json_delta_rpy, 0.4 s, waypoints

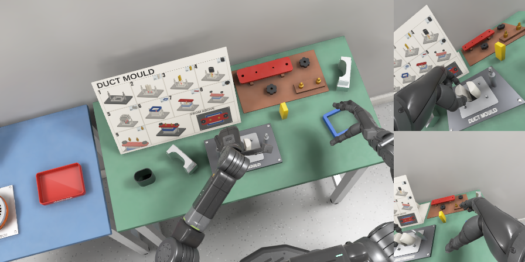R 380 -363 180, 47 57 -67, 77 -64 0, 96, tips 15 -12 123, 21 106 124, 4 106 125, -13 107 122, -28 104 102. L 500 -96 88, -1 -13 -99, -97 25 -3, 15, tips 15 -26 124, 16 -67 125, 7 -44 63, -10 -42 56, -22 -42 51. Base. Camera 45 136 1641, 34 -9 -94, -49 -87 -10

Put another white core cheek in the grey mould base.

{"right": {"position": {"x": 0.5, "y": -0.5, "z": -0.4}, "rotation": {"roll": 0.2, "pitch": -0.5, "yaw": 0.0}, "thumb": {"thumb_x": -0.1, "thumb_y": 0.1, "thumb_z": 0.0}}, "left": {"position": {"x": -0.8, "y": 0.6, "z": -7.4}, "grip": 0.00, "thumb": {"thumb_x": 3.0, "thumb_y": -19.0, "thumb_z": -5.0}, "index": {"index_x": 1.8, "index_y": 17.5, "index_z": -5.0}, "middle": {"middle_x": 0.0, "middle_y": 0.0, "middle_z": -0.1}, "ring": {"ring_x": -0.2, "ring_y": -0.2, "ring_z": -0.1}, "little": {"little_x": 0.6, "little_y": 0.4, "little_z": 0.4}}}
